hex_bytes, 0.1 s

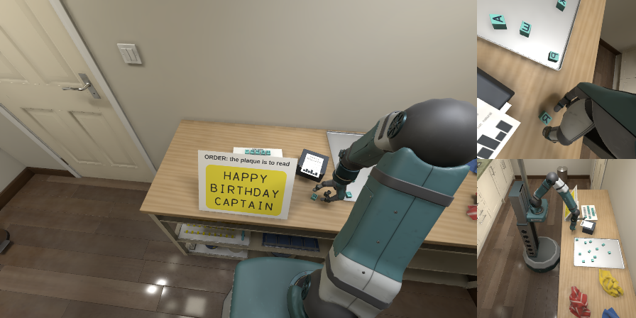R 336 702 392, -55 80 23, 64 58 -50, 21, tips 15 23 124, 15 75 125, 7 44 70. Base. Camera 747, 0 77 64, 100 0 0

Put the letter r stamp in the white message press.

8027F47FD8077CA6FAC9F800800800800800800800804816800800800
